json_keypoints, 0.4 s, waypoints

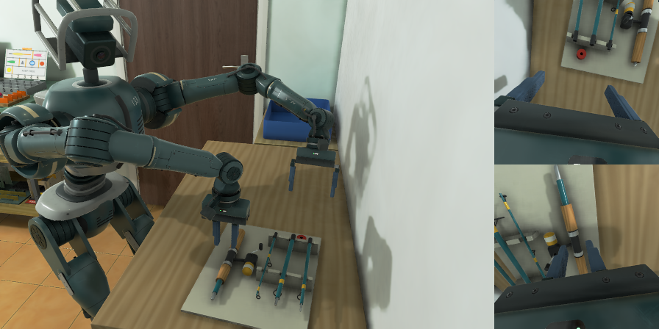R 488 -23 91, 0 -1 -100, -95 -30 1, 34. L 600 262 142, 12 -40 -91, -96 -27 -1, 110. Base. Camera 932 -688 699, -45 78 -44, 86 51 3
{"right": {"points": [488.0, -21.5, 211.4, 513.1, -14.7, 91.2, 462.0, -30.9, 91.6]}, "left": {"points": [585.6, 310.1, 250.5, 537.3, 244.3, 141.1, 662.4, 279.5, 141.9]}, "base": [0.0, 0.0, 0.000]}

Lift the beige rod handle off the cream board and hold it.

{"right": {"points": [490.3, -22.0, 205.1, 516.7, -14.5, 84.9, 462.8, -31.7, 85.3]}, "left": {"points": [585.8, 309.7, 250.5, 537.5, 243.9, 141.1, 662.7, 278.8, 142.1]}, "base": [-0.4, -0.4, 0.000]}
